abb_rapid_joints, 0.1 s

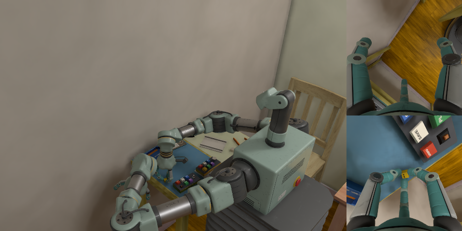R joints 74 -4 -88 75 -141 108 119, 476 107 18, 0 0 -100, -26 97 0, 17, tips 0 -15 147, 15 8 147, -15 9 147. L joints 70 73 -74 131 -149 107 -87, 418 369 105, 30 12 -95, -32 -92 -21, 142, tips 0 82 147, 71 -41 147, -71 -41 147. Torso joints 345. Base. Camera -406 955 1211, 58 -59 -56, -70 -72 2
T_ROB_R: MoveAbsJ [74.2,-3.9,-87.7,75.1,-141.0,108.1,119.4], vmax, fine, tool0;
T_ROB_R: g_MoveTo 16.9;
T_ROB_R: Set_thumb [0.0,-15.1,146.8];
T_ROB_R: Set_index [14.6,8.4,146.8];
T_ROB_R: Set_middle [-15.0,8.6,146.9];
T_ROB_L: MoveAbsJ [69.7,72.8,-73.9,131.3,-148.9,106.6,-86.7], vmax, fine, tool0;
T_ROB_L: g_MoveTo 142.1;
T_ROB_L: Set_thumb [0.0,82.0,146.6];
T_ROB_L: Set_index [71.1,-41.0,146.5];
T_ROB_L: Set_middle [-71.1,-41.0,146.5];
Set_torso [344.7];
Set_base [0.0,0.0,0.0];

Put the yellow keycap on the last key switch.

T_ROB_R: MoveAbsJ [74.2,-3.9,-87.6,75.1,-141.0,108.2,119.4], vmax, fine, tool0;
T_ROB_R: g_MoveTo 1.3;
T_ROB_R: Set_thumb [0.0,-14.1,146.5];
T_ROB_R: Set_index [11.7,6.9,145.3];
T_ROB_R: Set_middle [-12.0,7.1,145.4];
Set_base [-0.1,0.1,0.0];
